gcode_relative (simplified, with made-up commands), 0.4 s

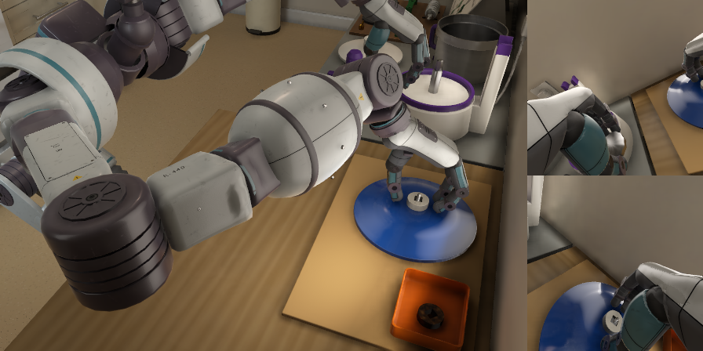R 781 -54 63, 1 0 -100, 98 18 1, 52, tips 22 21 153, 30 94 155, 5 93 154. L 670 188 155, 0 0 -100, -98 -18 0, 39, tips 21 -28 153, 30 -86 155, 6 -87 155. Base. Camera 786 -791 676, -29 71 -64, 93 38 -1

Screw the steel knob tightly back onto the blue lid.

T1 G91 G1 X-17.5 Y-13.2 Z30.1 A0.0 B0.0 C1.0 S49.9
T1 M100 (thumb) 0.2 0.7 0.0
T2 G91 G1 X3.0 Y-6.3 Z-0.5 A0.0 B0.0 C1.0 S23.8
